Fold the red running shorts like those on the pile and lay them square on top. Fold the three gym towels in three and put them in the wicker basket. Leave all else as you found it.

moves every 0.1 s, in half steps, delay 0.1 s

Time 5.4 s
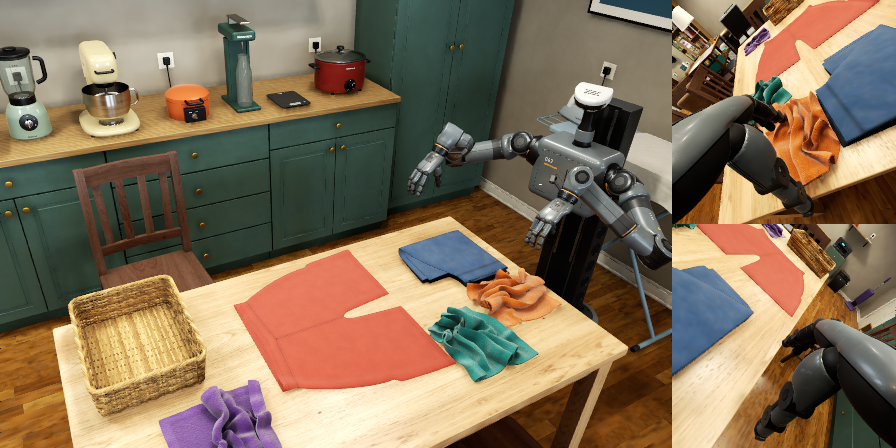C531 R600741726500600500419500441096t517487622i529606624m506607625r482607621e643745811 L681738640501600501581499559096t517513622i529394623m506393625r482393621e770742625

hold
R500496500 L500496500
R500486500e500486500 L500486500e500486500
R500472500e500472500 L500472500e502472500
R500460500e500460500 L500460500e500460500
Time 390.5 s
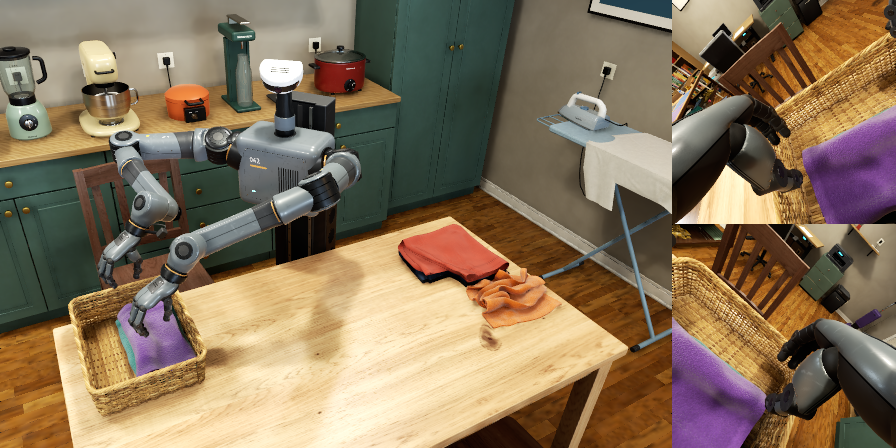C531 R363734568500600500419500441047t517515623i526578625m506578625r485579621e342680664 L394735525500600500581500558046t517485624i526422624m506422625r485421621e497662568

hold
hold
hold
R500506502500502500500t500498500i500502500m500503500r500502500 L496506500500502500500t500502500i500498500m500498500r500498500
R498514502t500492500i501508500m500508500r499508500 L492514495t500508500i501492500m500492500r499493500
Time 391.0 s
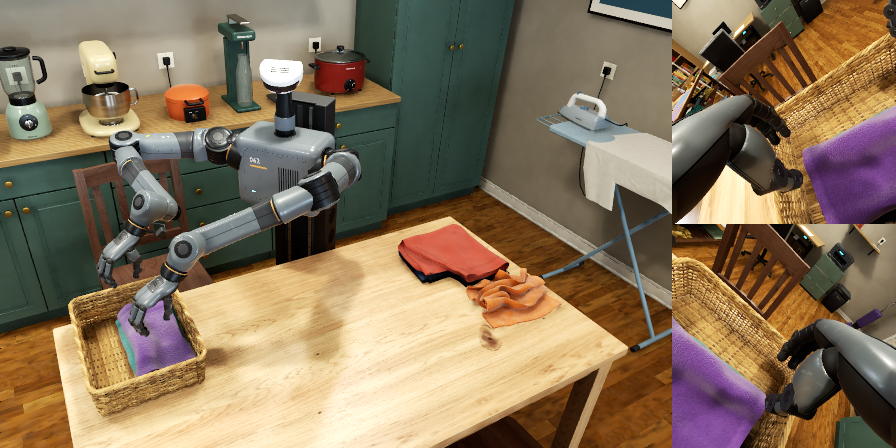C531 R363734568500600500419500441047t517515623i526578625m506578625r485579621e342679664 L394735524500600500581500559047t517485624i526422624m506422625r485421621e497662568

R496522500500504502500t500488500i501512500m500512500r499511500 L487522493500504502500t500512500i501489500m500488500r499489500
R494530499500506502500i501509500m500509500 L483530492500506502500i501491500
R494540501498508502500 L479538490498506502500
R494544501498508502500 L477546490498508502500
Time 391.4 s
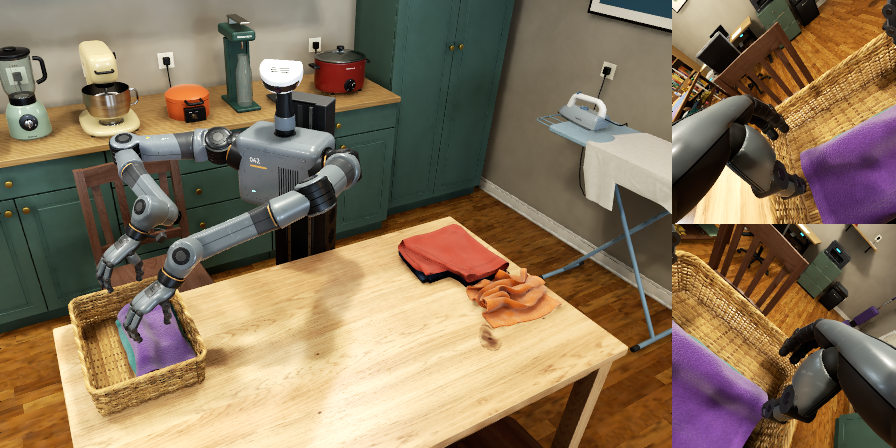C531 R363738568500600500417500444068t517505623i527589625m506589625r484589621e342682664 L392740523499600500583501556067t517495624i527412625m506411625r484411621e494666568

R494548501498508502500 L479548492498508502500
R496550502500508502500e503518490 L483548492498508502500e471536505
R498550502500508502500e503518488 L487548493498508502500e477532506
R498548500498508502500 L490548495500508502500
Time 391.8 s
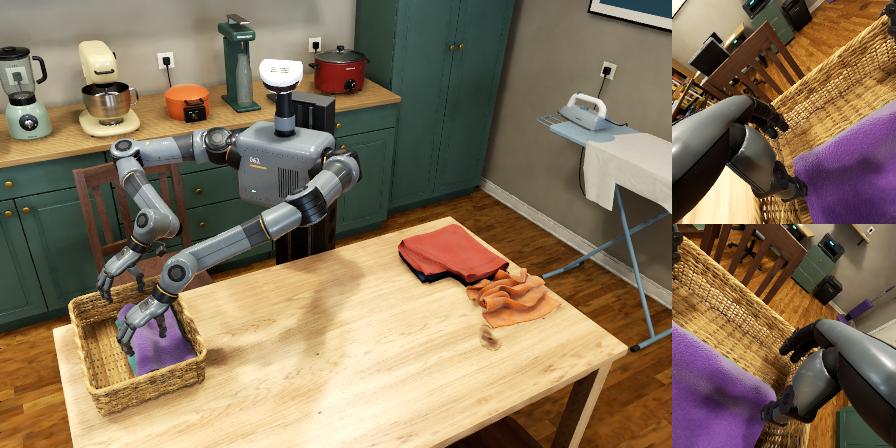C531 R361748568498600499414498449071t517503623i527590625m506590625r484590621e343686662 L387750521498600499586502551071t517497624i528410625m506410625r484410621e488674569

R500550500498506502500 L496550498500506502500
R500550500500504502500 L498550500
R500552502 L500550500498502500500
R500550500 L500550500
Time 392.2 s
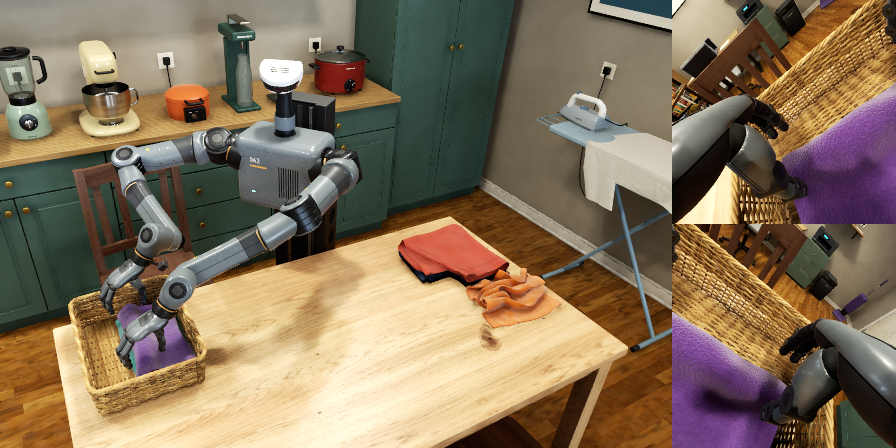C531 R361759568497600499412497453071t517503623i527590625m506590625r484590621e344692660 L386760521497600499588503547071t517497624i528410625m506410625r484410621e485682570

R500544500 L500544498
R500538502 L500538500
R500528502e502506496 L500528500
R502520500 L500520500
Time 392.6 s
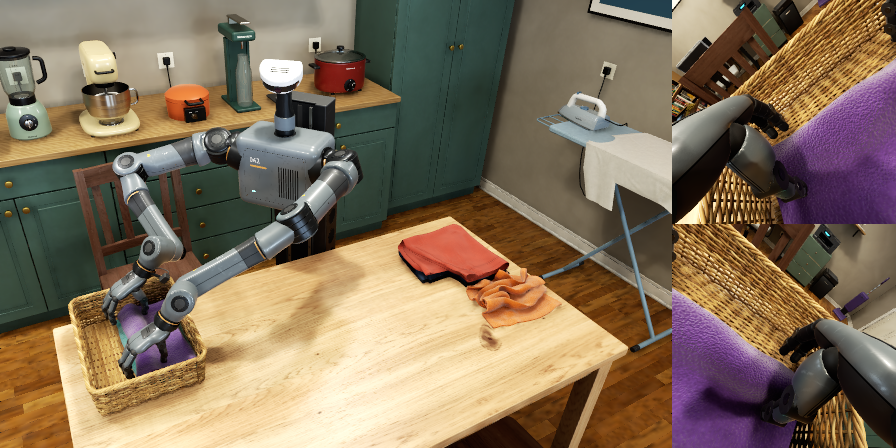C531 R361769568497600499412497453071t517503623i527590625m506590625r484590621e345697659 L386770521497600498588503547071t517497624i528410625m506410625r484410621e482689572

hold
L500504500
hold
hold
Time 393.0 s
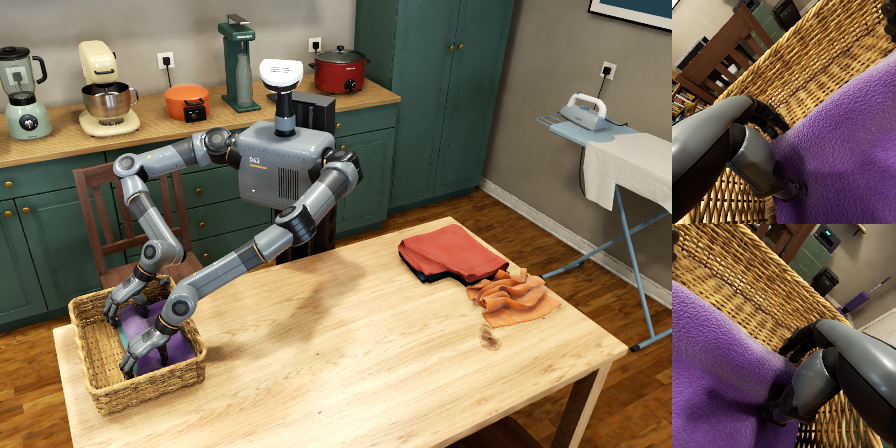C531 R361771568497600499412497453070t517503623i527590625m506590625r484590621e345697658 L386773521497600498588503547070t517497624i528410625m506410625r484410621e481691573

R500502500
Rt500507500i499495500m500495500r500495500 L502500500t500495500i499506500m500505500r500505500
R502500502
Ri500495500m500495500 L502500500t500495500i499506500m500505500r500505500
R502500500t500506500i500495500m500495500r500495500 L502500500t500495500i499505500m500505500r500505500
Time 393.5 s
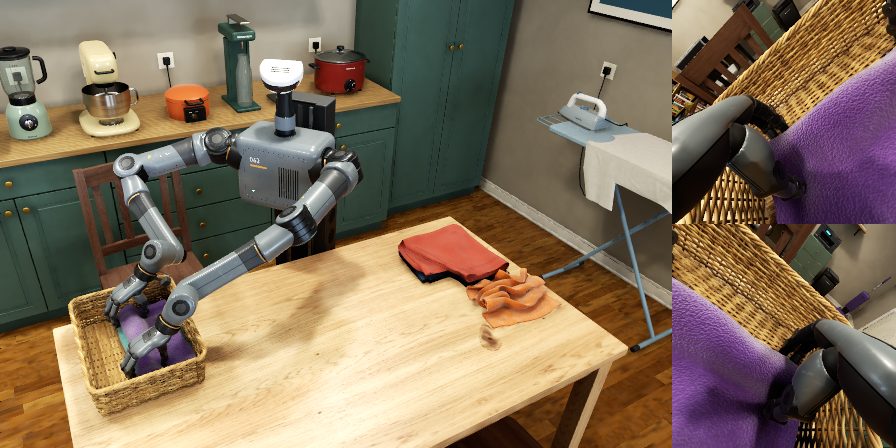C531 R361771568497600499412497453062t517507623i527585625m506586625r484586621e345697658 L386773521498600498588503547063t517494623i527415625m506414625r484414621e482691572

Rt500505500i500495500m500495500r500495500 L502502500t500495500i500505500m500505500r500505500
R502502500t500505500i500495500m500495500r500495500 L502502500t500495500i500505500m500505500r500505500
R502500502t500505500i500495500m500495500r500495500 Lt500495500i500505500m500505500r500505500
R502500502i500495500m500495500r500495500 L502500500t500495500i500505500m500505500r500505500
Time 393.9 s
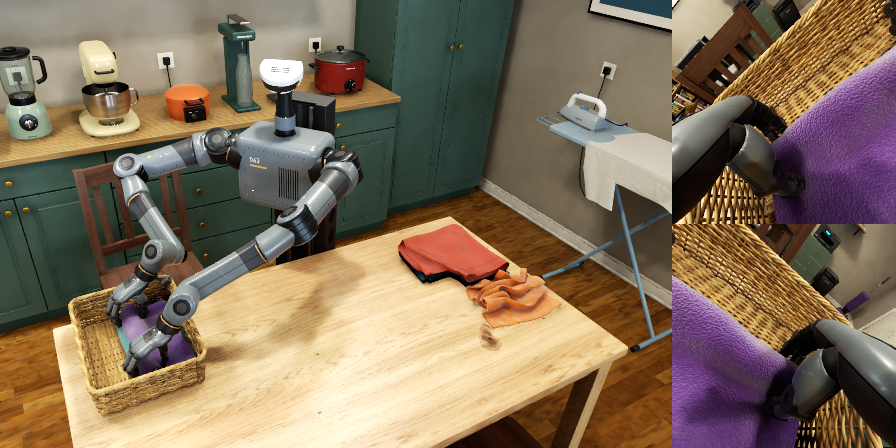C531 R362771568497600499412497453054t516511623i527580625m506581625r484581621e345697658 L387773521497600498588503547055t517491623i527420625m506419625r484419621e482690572

Rt500505500i500495500m500495500r500495500 L502500502t500495500i500505500m500505500r500505500e502492498
R502502500t500505500i500495500m500495500r500495500 L502500500t500495500i500505500m500505500r500505500e500494498
Ri500495500m500495500r500495500 L502500500t500495500i500505500m500505500r500505500e502496498
R504500502t500505500i500495500m500494500r500495500 L504502502t500495500i500505500m500505500r500505500e502498496
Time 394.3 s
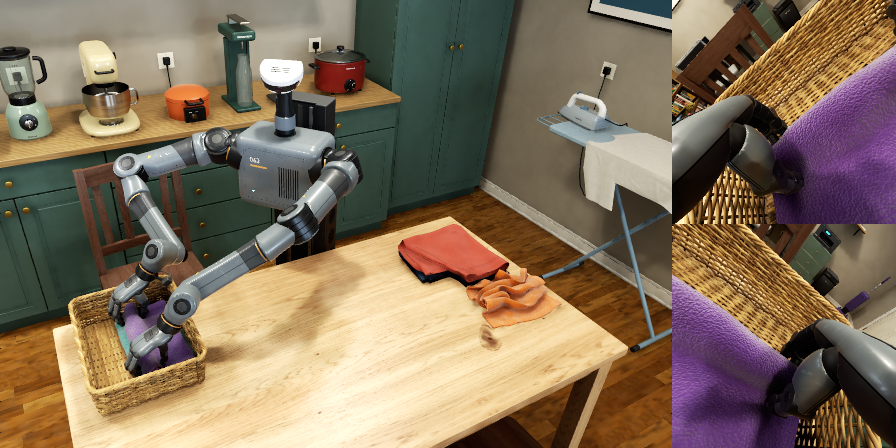C531 R362771569497600499412497453044t516514623i526575625m506575625r485575621e345697658 L387772521497600498588503547046t517488624i526426625m506425625r485425621e483689572

Ri500495500m500494500r500494500 Lt500495500i500505500m500505500r500505500e504498498
R502500500t500505500i500495500m500494500r500494500 L502502500t500494500i500505500m500505500r500505500
R502502500t500505500i500495500m500494500r500494500 L502502500i500505500m500505500r500505500
R502502500t500506500i499494500m500494500r501494500 L502502500t500494500i499505500m500505500r500505500
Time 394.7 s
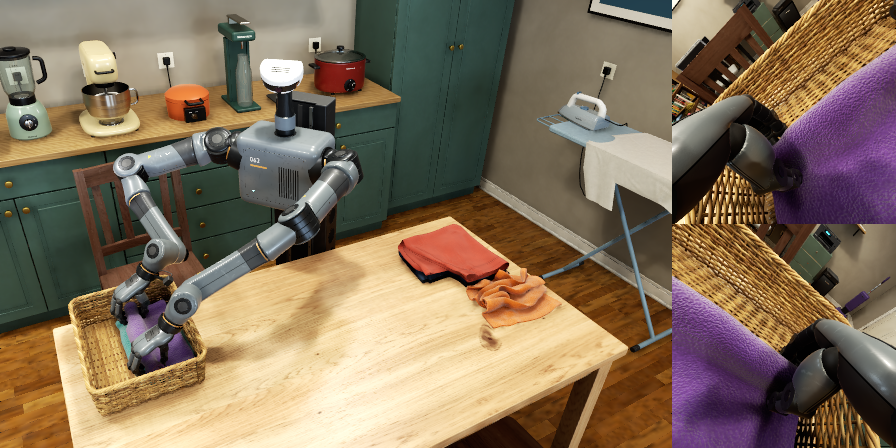C531 R363771569497600499412497453034t516517624i525569625m506568625r486567621e345697659 L388772522497600498588503547035t516484624i525432625m506431625r486432621e484689571

R502502502t501506500i499494500m500494500r501494500 L502500500t500494500i499506500m500505500r500505500
R504500502t501507500i499494500m500493499r501494500 Lt500493500i499506500m500505500r500505500
Rt501507500i499493500m500493499r501494500 L504502500t500492500i499506500m500506500r501506500
R502502500t500508499i499493499m500493499r501494500 L504502502t500497499i499507499m500506499r501506500
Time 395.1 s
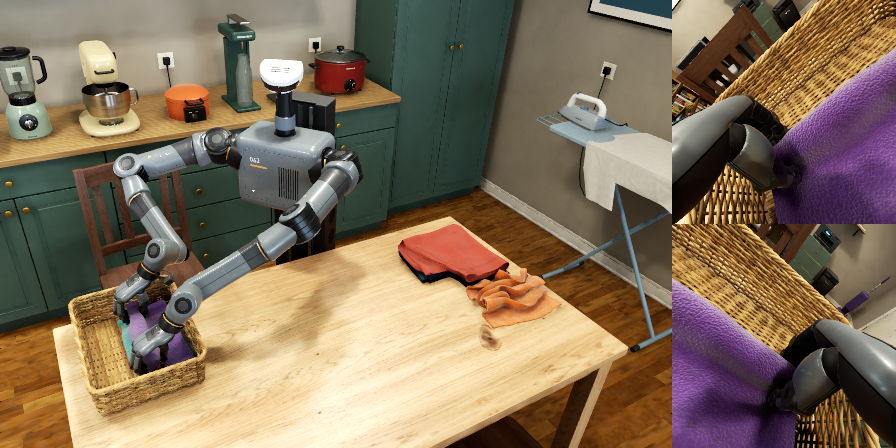C531 R363771569497600499412497453026t517521624i525563625m506562625r486560621e345697659 L388772522497600498588503547029t516481624i525437625m506435625r486438621e484688571

R502502500t500503499i499492499m500493499r501494500 Li499508499m500507499r501506499
R502502500i499492499m500493499r501494499 L502502498i499508499m500507499r501507499
Ri499492499m500493499r501494499 Li499508499m500507499r501506500
Ri499492499m500493499r501494500 Li499508499m500507499r500505500
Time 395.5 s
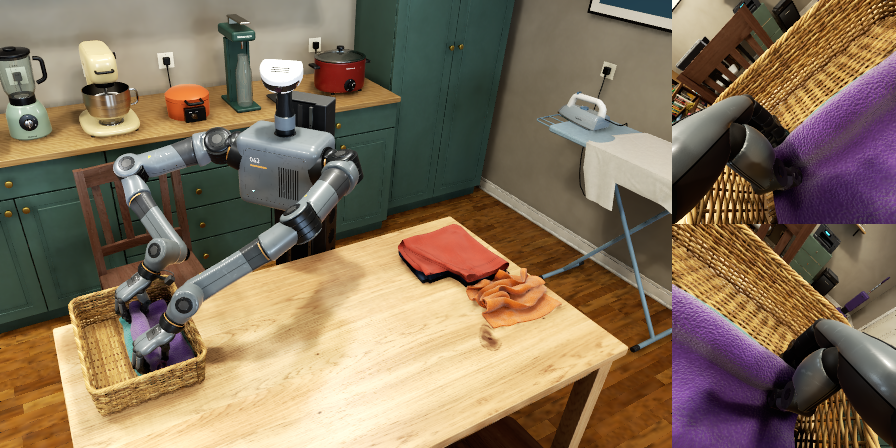C531 R364771569497600499412497453021t516520624i524557626m506556625r487553621e345697659 L388772522497600498588503547026t517483624i524442626m506440626r487445621e485688570

Ri499492499m500493499 Lt500495500i500505499m500507499r501506500
Ri499494499m500493499 Li500502499m500507499r501506499
Rt501513498i499492497m500496498 Lm500507499
Rt502527494i499486494m500493496 Lm500507499
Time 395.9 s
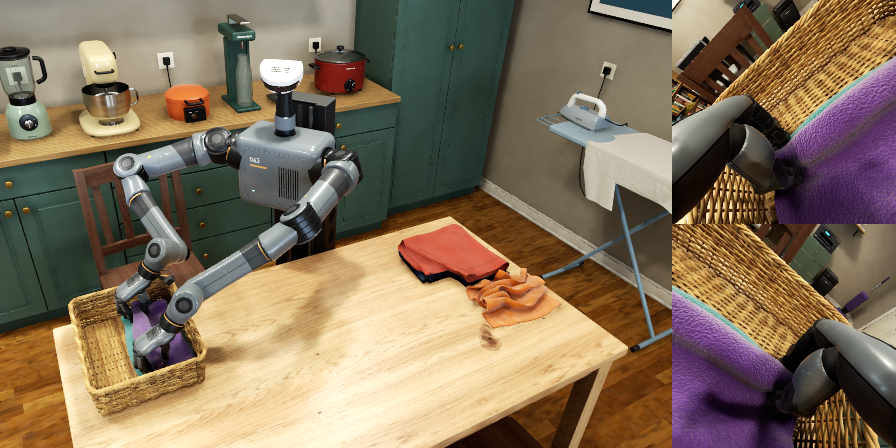C531 R364770569497600498412496453018t516517624i524553626m506552626r487548622e345697659 L388772522497600498588503547022t517484624i524445625m506445626r487451621e485688570

Rt504539488i498480491m500490494 Lt500487499i499506498m500504498
R500504500t505540486i498478490m500489494 Lt501473494i499514495m500507495
Rt505538487 Lt502462488i498521491m500511493
Rt505538486i498478489m500488494r500499499 L500502500t503461486i498521490m500513493
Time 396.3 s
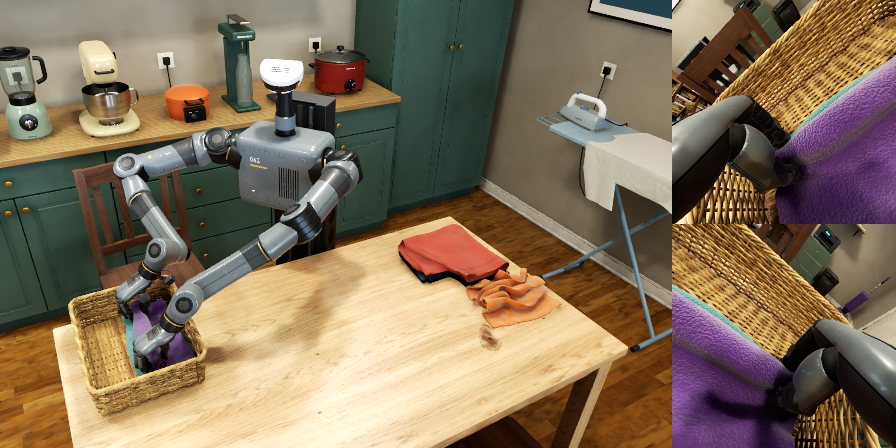C531 R364770569497600498412497453012t515523623i524550625m506552625r487548622e345697658 L389772522497600498588503547015t518478624i524448625m506446625r487451621e485688570

Rt505539486i498478489m500487494 Li498520491m500513494
R498502502 L500502500500500502500t503464487i498521491
R498498502498500502500 L500498500500500504500t503463486i498522490m500514493
R498492502497500506500t505539486m500486493 L500492498498500504500t503462486i498522489m500515493
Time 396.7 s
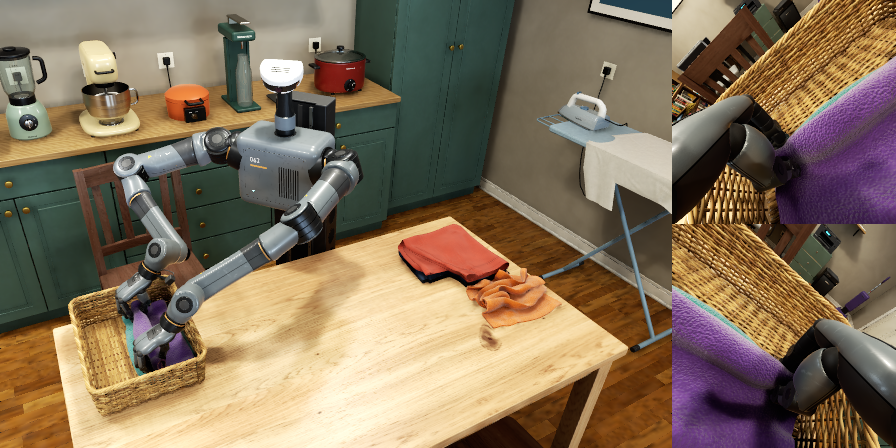C531 R364770569497600498412496453011t515523624i524551625m506551626r487549621e345697658 L388772522496600498588504547011t518476624i524449625m506447626r487451621e485688570

R500486502497500508500 L502486498495500506500i498522489m500516493
R500480500495500510500 L502480498495500510500t503461486
R502476500493500511500 L502476500495500514500e529488489
R502474500493500513500 L504474500495500514500t503461485
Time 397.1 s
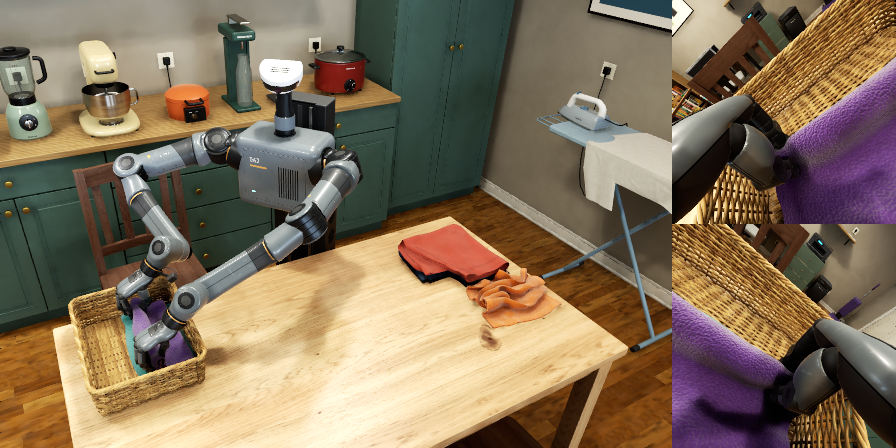C531 R364767569491599495412490454010t515524624i524551625m506551626r487549621e345697659 L388769522491599495588510547010t518475624i524449625m506448627r487451621e489686569

R502474502493500515500t506539486 L502474502493500513500
R502478502493500515500 L502476502493500515500
R502480500493500515500 L502478500493500515500
R502482500493498513500 L502480498493500515500
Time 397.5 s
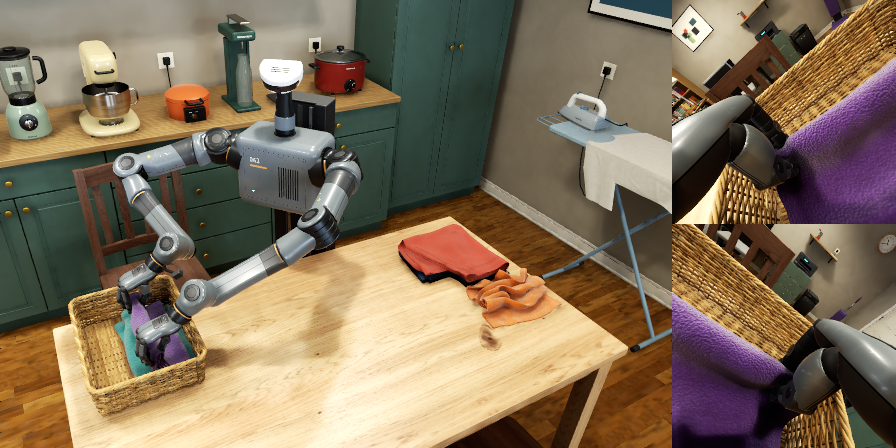C531 R363762569481598490414478455010t515525624i524551625m506552626r487549622e345696658 L389763522481598490586521546010t518475624i524449625m506447627r487451621e497689566

R502484500493498511500 L500484498493500513500
R500488500495500510500 L500490500495502512500
R500494500497500508500 L500492498497500508500
R498496500497500506500 L502496500497500506500
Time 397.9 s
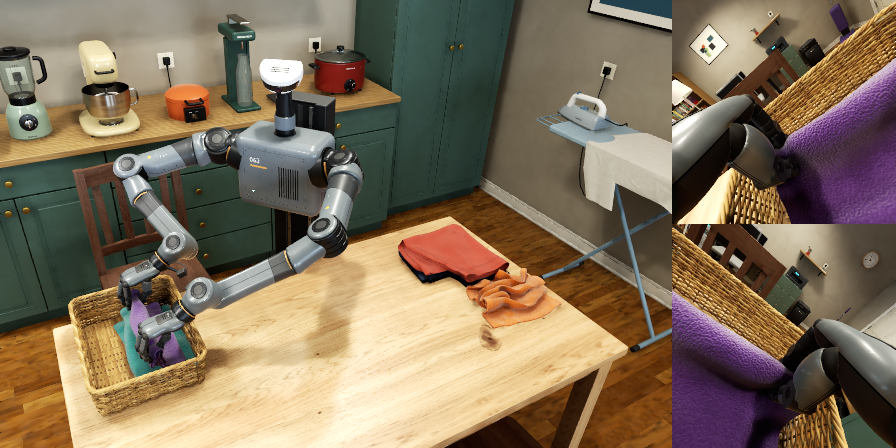C531 R364759569473595486416470455010t515525624i524551625m506552627r487549622e345697658 L388760522473595486584531544010t518474624i524449625m506447627r487451621e503695566

L500498500
hold
R500500502
hold
hold
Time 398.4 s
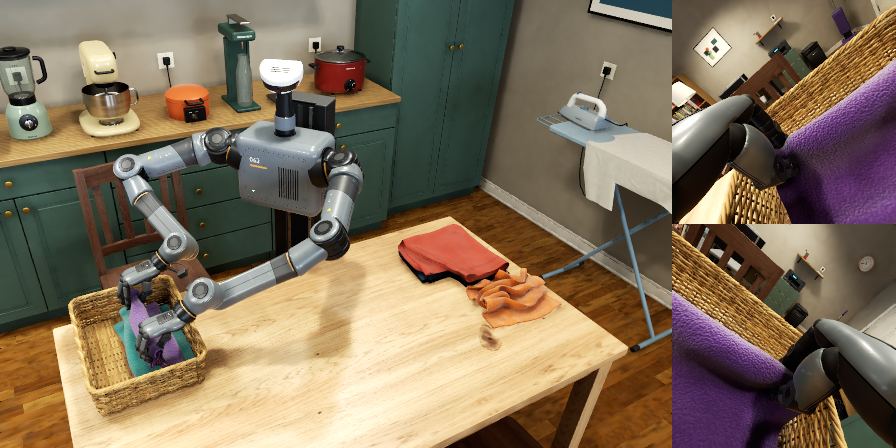C531 R363758569472595485416468456010t515525624i524551625m506552627r487549622e345697658 L388760522471595485584532544010t518474624i524449625m506447627r487451621e504697566

R488500495 L490500495
R479502490 L479502490
R477504490 L475504488
R481508490e498494500 L481508490
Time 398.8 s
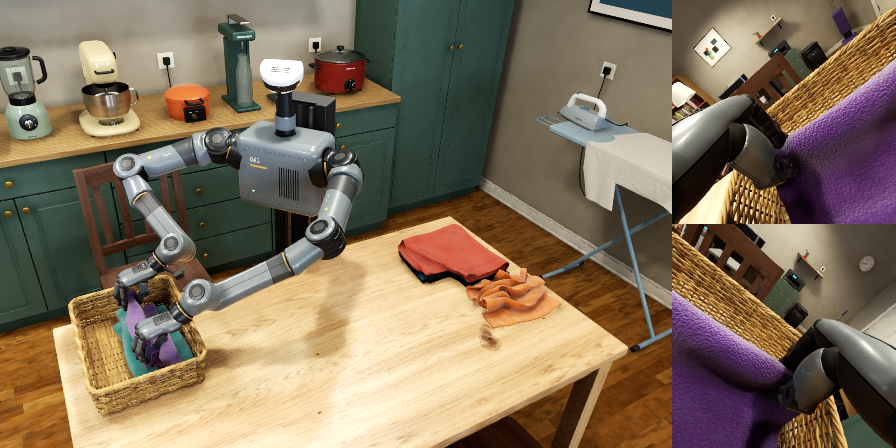C531 R361759568472595485416468456010t515525624i524551625m506552627r487549622e345697658 L385760521471595485584532544010t518474624i524449625m506447628r487451621e501697567

R486508495e500496496 L489508493500500500500
R494510497500500500500 L494510495
R498514500500500498500 L498514498500500498500
R500518502 L502520500
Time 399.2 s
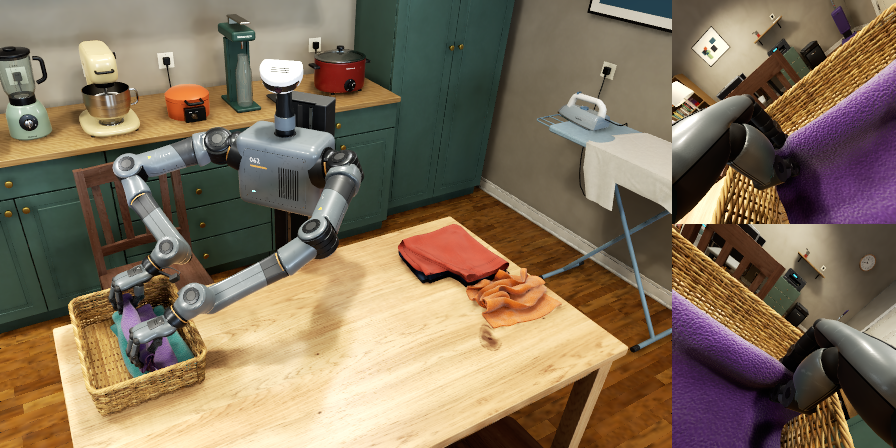C531 R358761566472595485416468456010t515525624i524551625m506552627r487549622e345696658 L383763519472595485584532544010t518474624i524449625m506447627r487451621e497698568

R502520502502500496500 L502518500502500496500
R504522502502500496500 L504520502502500496500
R506520503503500494500 L506518503503500494500
R510518505503500492500 L510520505503500492500
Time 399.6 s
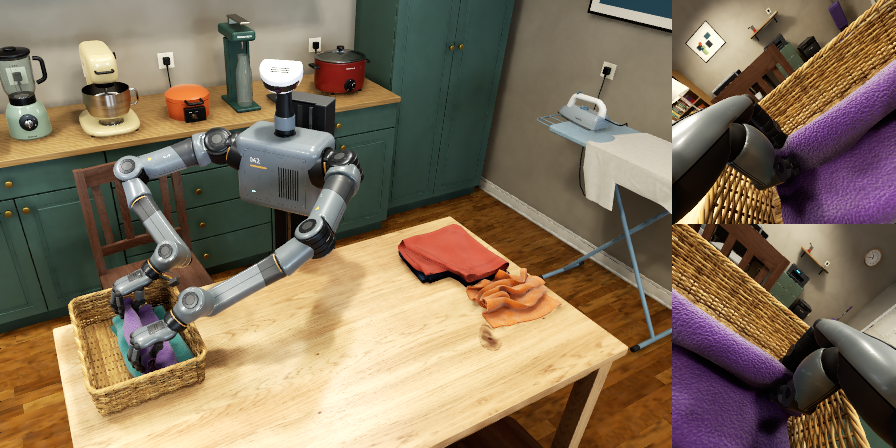C531 R359766567475596487415471455010t515525624i524551625m506552627r487549622e346698657 L384767520475596487585529545010t518474624i524449625m506447627r487451621e495698569

R511516507505500492500 L512516505503500492500
R513516507505500492500 L513518507505500492500e494480497
R515514507505500492500 L514516505505500492500
R515514507505500492500 L516514505505500492500
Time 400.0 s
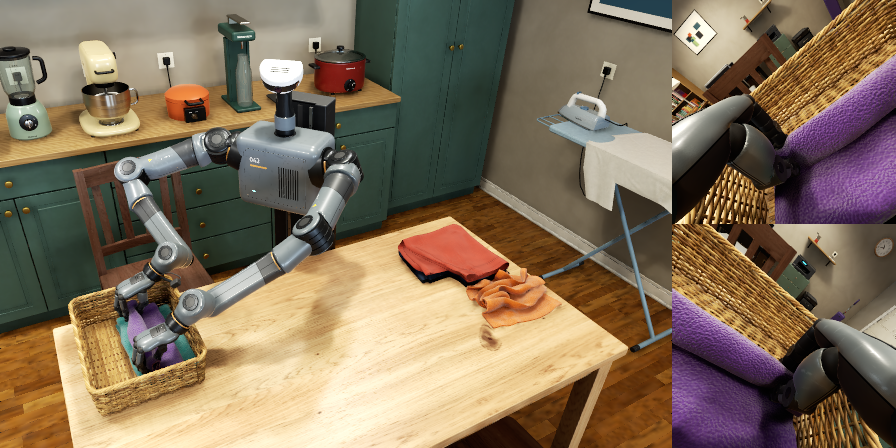C531 R361768568479597489414477455010t515525624i524551625m506552626r487549622e346699657 L386770521479597489586523545010t518474624i524449625m506447627r487451621e493695568

R510512505503498494500 L512510503503500494500
hold
hold
Rt505539485
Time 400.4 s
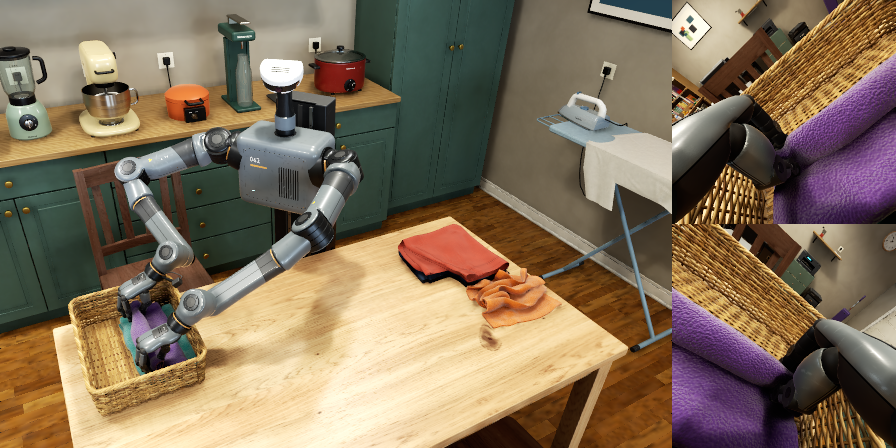C531 R363770569483598490413480454010t515525624i524551625m506552626r487549621e346700658 L388771522483598491587519546010t518474624i524449625m506447627r487451621e493692568

hold
Rt505538486i498478489r500499500 Lt503463486i498522489m500515491r500501500
R498506500t503525493i499492496m500498497r499509502 L498504498t501475493i499508496m500502496r499491502
R494506499502500498500t502498500i502521502m500524501r498524502 L496504496502500498500t499502500i502481502m500476501r498476502
R494506499t501478500i503535500m500535500r496541500 L494504495t499522500i503466500m500462499r496459500
R492506497502500498500t501473500i503535499m500534498r497531498 L492502495500500498500t499528499i503465498m500471497r497467498
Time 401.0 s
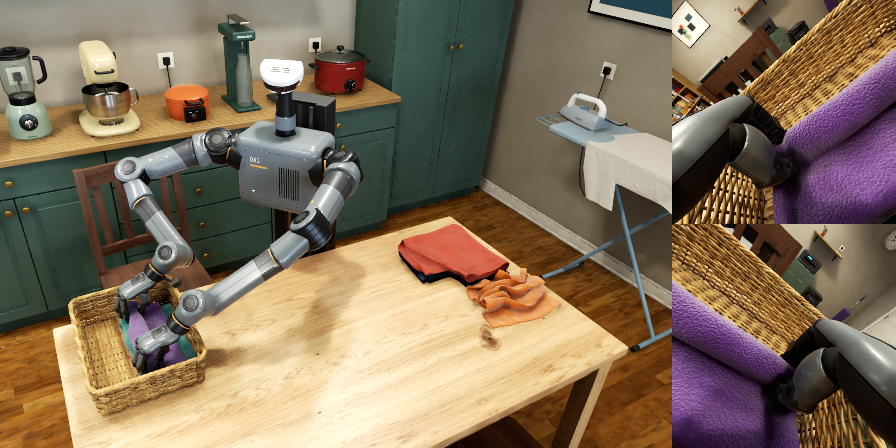C531 R363770568484598491413481454022t516526624i525563627m506566627r486565624e346700658 L387771521483598492587518546022t518474624i525437627m506433628r486435624e492692568

R490502497t501473499i502524497 L492502499500500498500t499528498i502475496r498482497
R492500497500500498500t501481497i501509498m500508498r499506498 L492502499500500498500t499521497i501490498m500494498r499494498
R496502498500502498500t500486497i500501499m500501499 L494504497500500498500t499515498i500499500
R496502498i500499500 L494502497500502498500r500499500
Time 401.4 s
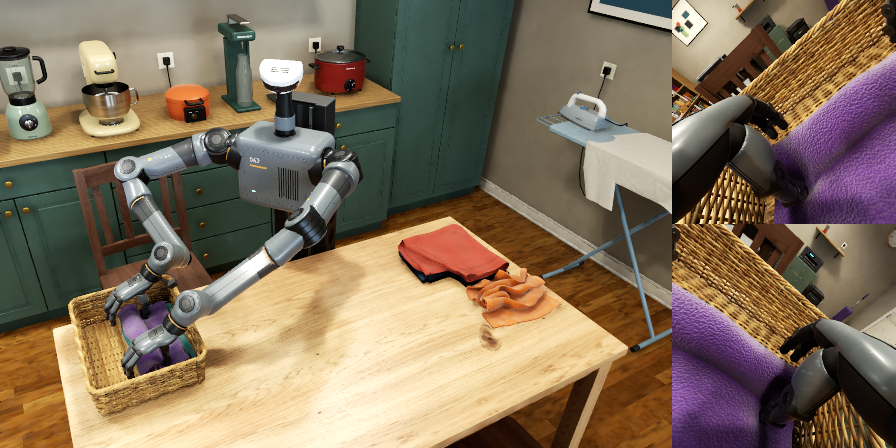C531 R361770568485599492413483454077t518499623i528592624m506592625r483591621e346699658 L386772521485599492587517546077t517501622i528407624m506410624r483409621e488690569

R494502495502500498500t499495499 L494502495502500498500t500506499
R494500495t500498499 L494502495t500503499
R494500497500500498500t499500500 L494502495500500498500t500501500
R494502497t500502500e498492500 L494502495t500498501
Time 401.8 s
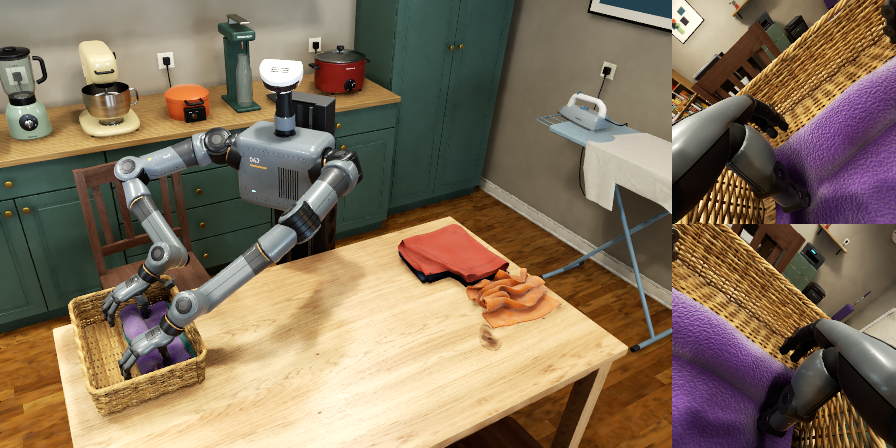C531 R360770567486599493413485454081t517494621i528591625m506591624r483592621e346699658 L385772520486599493587515547081t517507622i528409625m506408624r483408621e484688571

R492502497t500504501 L492502497t500496501e487502507
R492500495500500500500t500506501 L492500495500500500500t500494501e489504505
R492502495502500498500t499506501 L493502493500500498500t500494500e487504509
R492502495t499506501 L490502495t500494500e485506509
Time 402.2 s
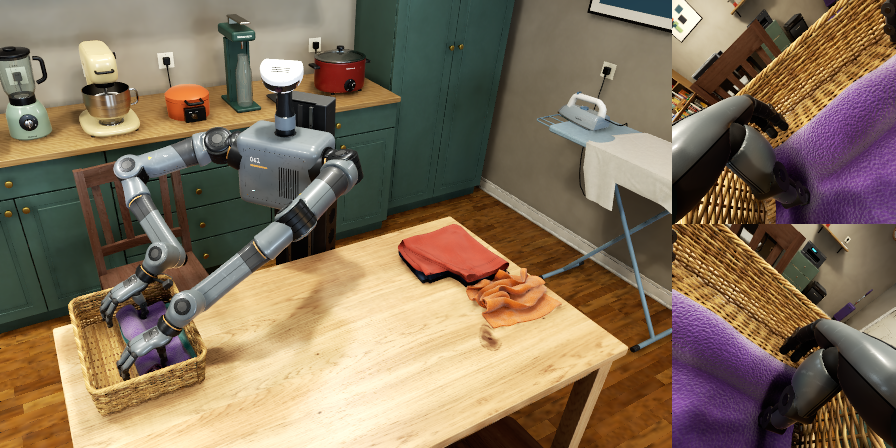C531 R359771567488599493412486454077t517498622i528591625m506591624r483592621e345698658 L384772519488599493587514547078t517503623i528409625m506408624r483408621e481687572

R492502495500500498500t499505501 L490502495500500498500t500494500e485510509
R492502497t500504501 L492502495e485510507
R492500497t500504501 L492502495502500500500t500497501
R492500495500500500500 L492500495
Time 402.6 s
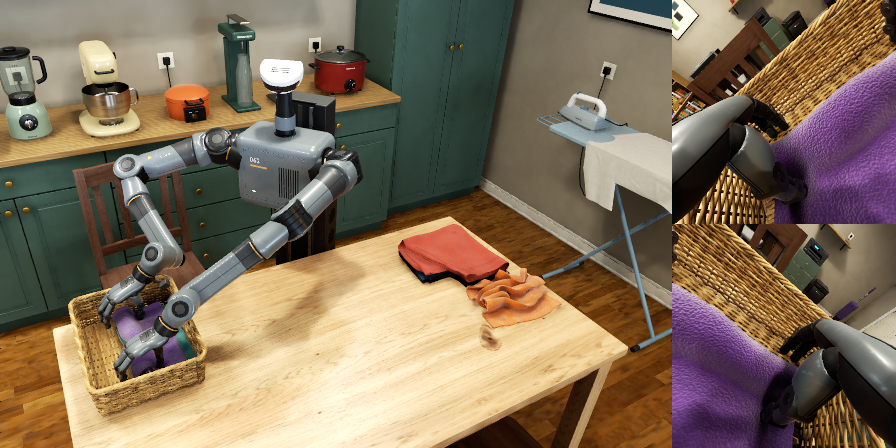C531 R357771566489599494412488454073t516501623i528591625m506591624r483592621e345697658 L382772519489599494588512546072t517497623i528409625m506408624r483408621e478688574

R492502495502500498500 L492502495500500498500
R492502495 L492502495
R494502497 L492502495500500498500
R494502497500500498500t501502500 L494502495
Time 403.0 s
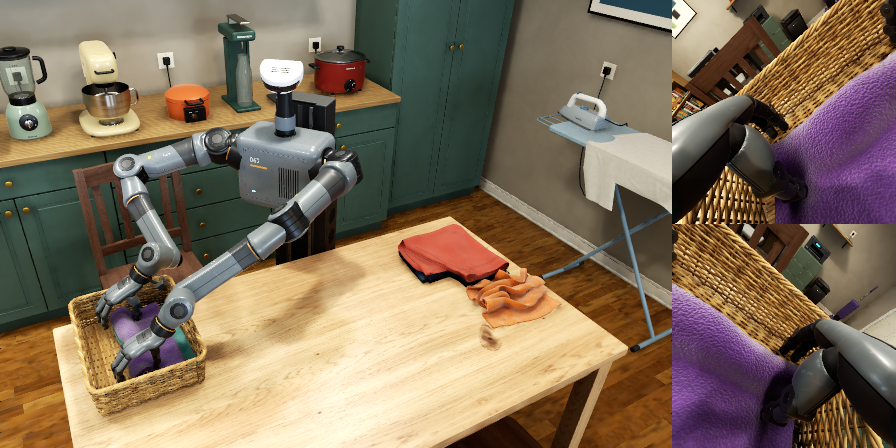C531 R356771565490599495412489454072t516503624i528591625m506591624r483592621e345697658 L381772518490599495588511547073t517498624i528409625m506408624r483408621e476691576

hold
L498502498500500500500
hold
Rt500501500
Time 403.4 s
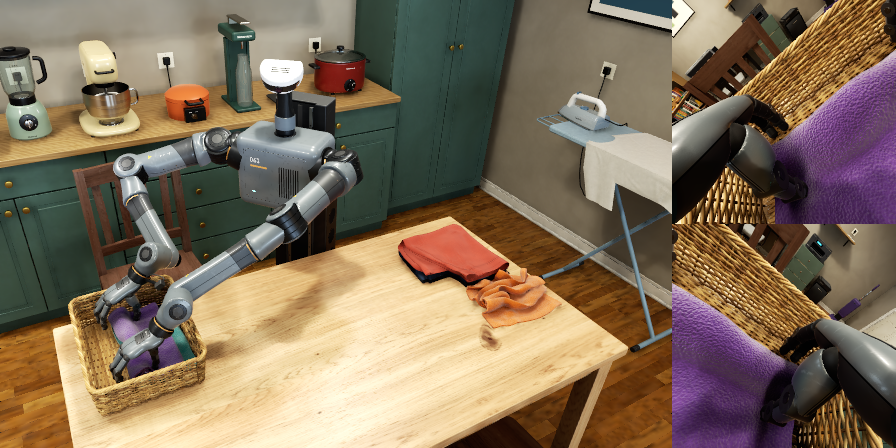C531 R355771565491600495412490454072t517503624i528591625m506591624r483592621e345697658 L380772518491599495588510547073t517498624i528409625m506408624r483408621e475692577

R498500500t500504500i500496500m500497500r500497500 L500500500t500496500i500503500m500503500r500503500
R500492500t500509500i499491500m500491500r501492500 L500492500t500491500i499508500m500508500r501508500
R502480500t500512500i499488500m500488500r501488500 L500482500500500500500t500488500i499512500m500512500r501512500
R502468500500500498500t500508500i500496500m500498500r501494500 L502468500t500496500i500502500m500501500r501506500
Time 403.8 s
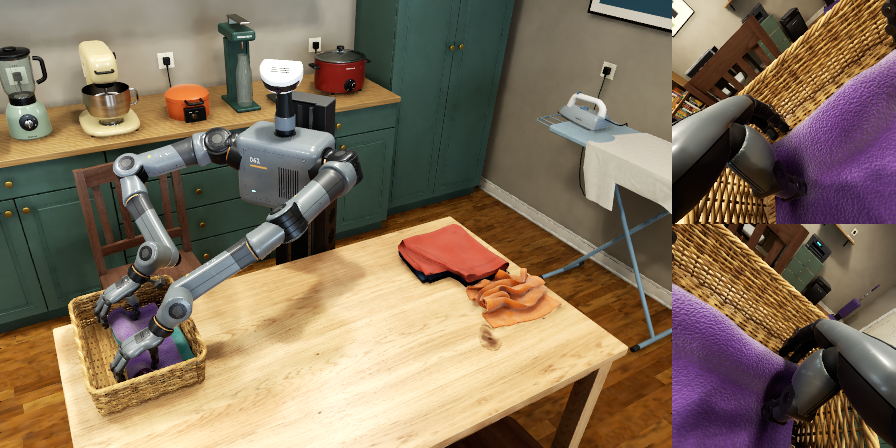C531 R355769565491599495412490454061t517507624i527585625m506586624r484586621e345697658 L380771518491599495588510547063t517493624i527414625m506414625r484414621e475691576

R504456500t501521498i499489500m500495500r501494500 L502456500502500498500t501485499i500507500m500503500r500505500
R504442500503498494500t502532493i499482498m500491499r500495500 L504442502505500494500t500498500i500503500m500504500r500503500
R504434502505498492500t503532491i498480496m500488498r501494500 L506434505505498490500t500498500m500505500
R504430502507498491500t499492501i500502500m500500501r500499500e493458507 L508430503505496488500t500497500i500503500m500501500r500504500e505448492
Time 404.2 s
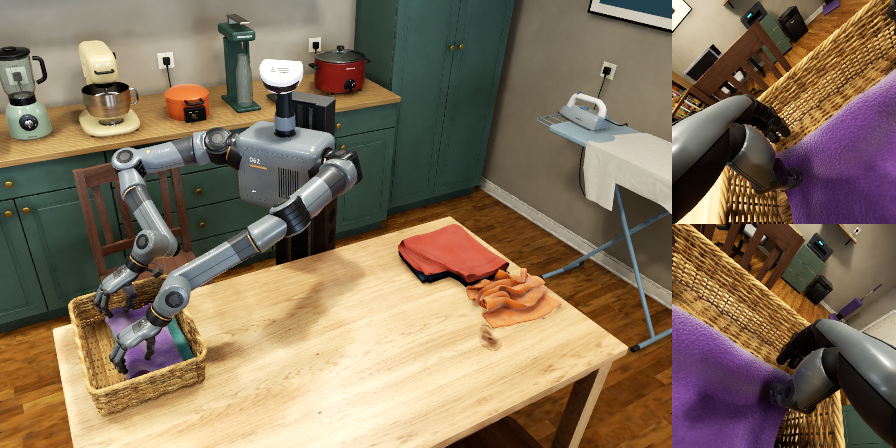C531 R356759565494600496412493453021t518535620i525568624m506576624r485578621e344692660 L381761518494600497588507547046t517483623i526421625m506419625r485421621e478685574

R504432500507496489500t498475505i501513502m500504501r500502500e495458506 L509432507507496489500t500501500i500501500m500501500r500501500e500452498
R504440500505496488500e495466508 L509440507507498491500e504456500
R504452500505498490500 L510452505505498492500i500499500r500499500e504470498
R502464500505498492500 L508464503503498492500m500501500r500499500e500480500
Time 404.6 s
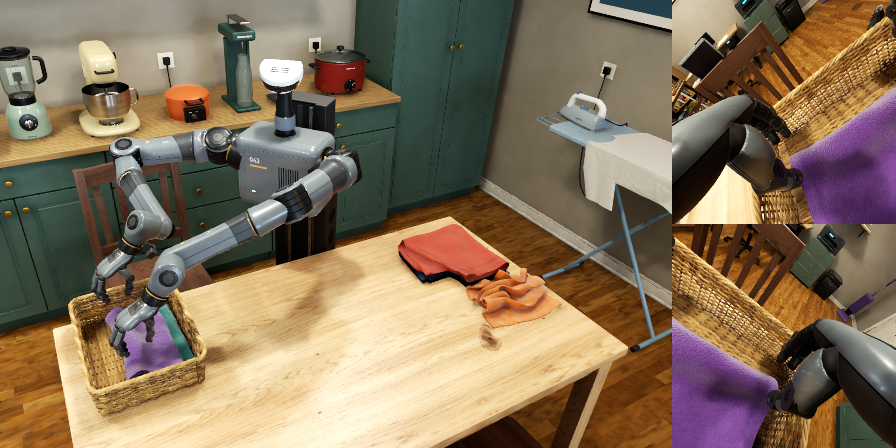C531 R357746566502600501413502451043t517517623i526577625m506578624r485579621e343684662 L383747519501600501587498549046t517484623i526422625m506421625r485422621e479674573

R502474500i500501500 L504476502503500494500
R502486500 L502486500
hold
R500500500
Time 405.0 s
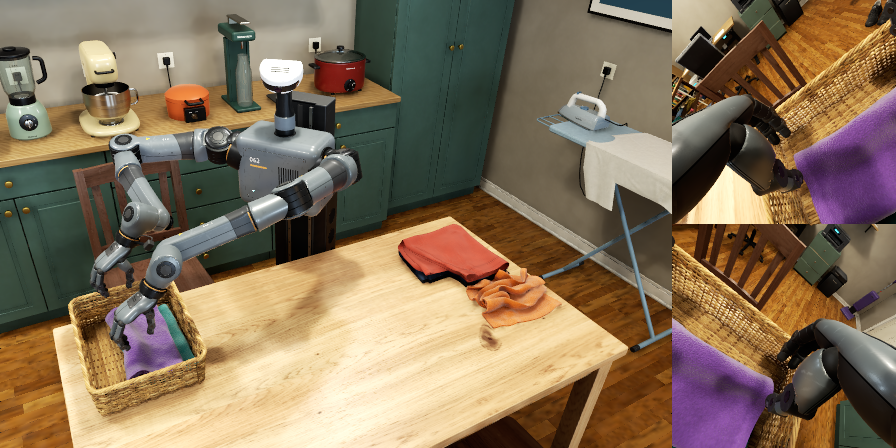C531 R357741566504600502413505450046t517515623i526578625m506578624r485579621e342682662 L384743520504600502587495549047t517485623i526422625m506422625r485422621e479671573

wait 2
R498504500 L498504500
R496508500 L498508500
R496514498 L496514500
R496518498 L494518497
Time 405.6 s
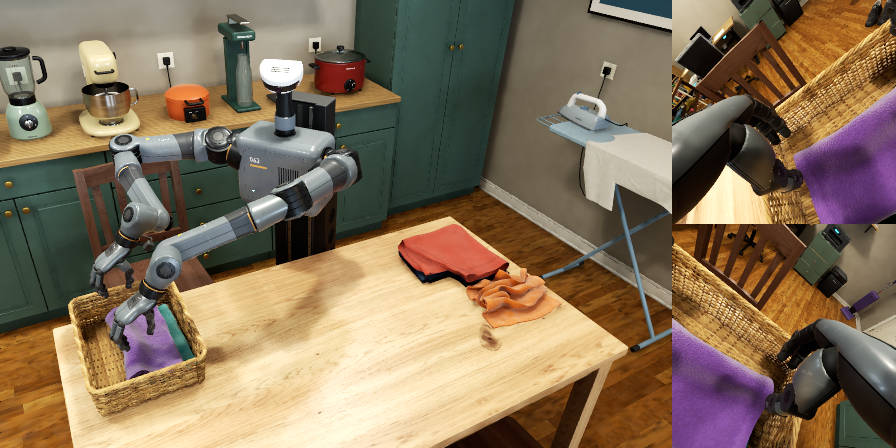C531 R357742566504600502414505450046t516515623i526578625m506578624r485579621e342682662 L384744520504600503587495549047t517485623i526422625m506422625r485422621e479672573

R494522497 L494522497
R492524497 L494526497500498500500
R494526497 L494528497
R494528499 L496528498
